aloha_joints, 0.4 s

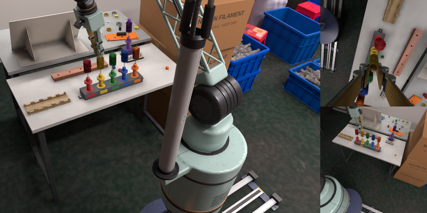R joints -11 38 108 -23 36 -70, 763 64 1032, 4 -22 -97, 99 17 1, 21. Torso joints 217. Base. Camera -435 635 1858, 56 -49 -67, -57 -81 11
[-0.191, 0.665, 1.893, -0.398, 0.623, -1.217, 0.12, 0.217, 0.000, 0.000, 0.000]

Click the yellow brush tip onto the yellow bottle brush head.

[-0.189, 0.677, 1.896, -0.399, 0.610, -1.216, 0.00, 0.217, 0.000, 0.000, 0.000]
